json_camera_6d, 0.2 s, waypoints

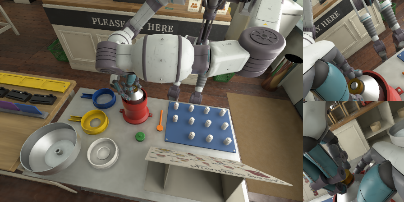R -94 -46 739, 74 66 12, -49 65 -58, 49, tips 25 11 153, 23 106 155, 9 55 79. L -87 -68 703, -3 65 76, -28 72 -63, 22, tips 22 -29 153, 22 -88 155, 8 -54 90. Camera 712, 3 -64 -77
{"right": {"position": [-0.094, -0.046, 0.739], "rotation": [0.465, -0.365, -0.806, -0.491, 0.652, -0.578], "gripper": 0.049, "thumb": [0.025, 0.011, 0.153], "index": [0.023, 0.106, 0.155], "middle": [0.009, 0.055, 0.079]}, "left": {"position": [-0.087, -0.068, 0.703], "rotation": [0.961, 0.225, -0.161, -0.275, 0.723, -0.634], "gripper": 0.022, "thumb": [0.022, -0.029, 0.153], "index": [0.022, -0.088, 0.155], "middle": [0.008, -0.054, 0.090]}}

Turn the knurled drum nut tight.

{"right": {"position": [-0.093, -0.042, 0.744], "rotation": [0.466, -0.357, -0.810, -0.489, 0.658, -0.572], "gripper": 0.034, "thumb": [0.019, 0.020, 0.152], "index": [0.022, 0.095, 0.155], "middle": [0.009, 0.055, 0.079]}, "left": {"position": [-0.087, -0.068, 0.703], "rotation": [0.986, -0.106, 0.130, 0.165, 0.759, -0.630], "gripper": 0.021, "thumb": [0.022, -0.028, 0.153], "index": [0.022, -0.087, 0.155], "middle": [0.008, -0.054, 0.092]}}
